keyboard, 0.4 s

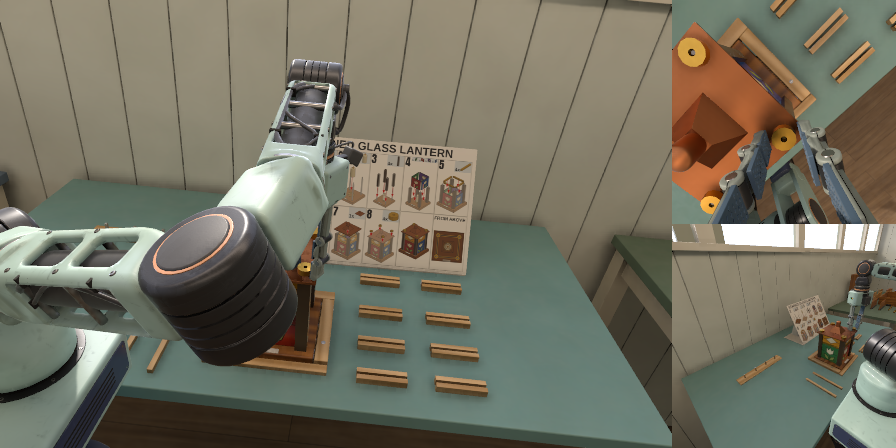R -14 443 619, 0 100 0, 83 0 -56, 33. Base. Camera 657, 4 51 86, 100 -8 0

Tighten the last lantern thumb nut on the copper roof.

> q1 x33
